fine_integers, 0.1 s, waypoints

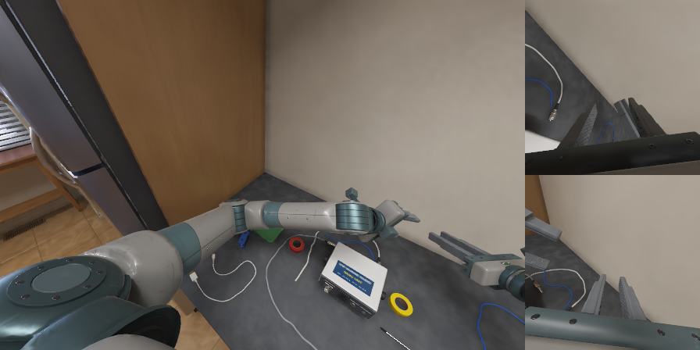R 702 -285 180, 77 49 -42, 53 -84 0, 28. L 646 -166 224, 63 -62 -47, 27 -39 88, 68. Base. Head 29 38. Camera 132 40 694, 69 39 -61, 48 -87 0
70154,-28534,18042,-23233,-6728,-14874,2782,64600,-16638,22430,19745,7280,5458,6771,0,0,0,5063,6550

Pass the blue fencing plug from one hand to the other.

70136,-28515,17985,-23244,-6761,-14842,2782,64637,-16683,22414,19686,7223,5523,6771,9,6,985,5062,6550
